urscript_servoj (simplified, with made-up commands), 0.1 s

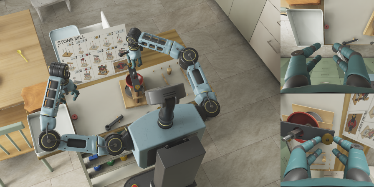R joints 105 10 -98 59 -74 93 -134, 561 -48 194, 0 0 -100, 100 4 0, 29, tips 19 -22 131, 19 22 131, -19 22 130, -19 -22 131. L joints 122 73 -91 103 -73 116 -55, 403 360 300, 0 -1 -100, 0 -100 1, 31, tips 19 23 131, 19 -24 131, -19 -24 131, -19 24 131. Torso joints 715. Base. Camera -532 362 1649, 51 -21 -83, -37 -93 1
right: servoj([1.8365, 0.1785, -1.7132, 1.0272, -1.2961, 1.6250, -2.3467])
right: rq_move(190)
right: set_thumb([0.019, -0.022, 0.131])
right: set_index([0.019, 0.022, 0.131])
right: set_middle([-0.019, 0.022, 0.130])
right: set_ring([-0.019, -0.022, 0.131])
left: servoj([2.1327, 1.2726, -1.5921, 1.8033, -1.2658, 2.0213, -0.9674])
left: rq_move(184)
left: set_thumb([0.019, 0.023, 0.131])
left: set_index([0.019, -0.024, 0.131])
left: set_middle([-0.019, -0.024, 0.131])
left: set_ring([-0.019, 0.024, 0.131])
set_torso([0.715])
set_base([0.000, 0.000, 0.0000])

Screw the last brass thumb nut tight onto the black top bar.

right: servoj([1.8250, 0.1674, -1.6965, 1.0025, -1.3195, 1.6307, -2.6118])
right: rq_move(201)
right: set_thumb([0.019, -0.019, 0.131])
right: set_index([0.019, 0.021, 0.131])
right: set_middle([-0.019, 0.021, 0.130])
right: set_ring([-0.019, -0.020, 0.131])
left: rq_move(183)
left: set_thumb([0.019, 0.024, 0.131])
set_base([0.000, 0.000, -0.0002])
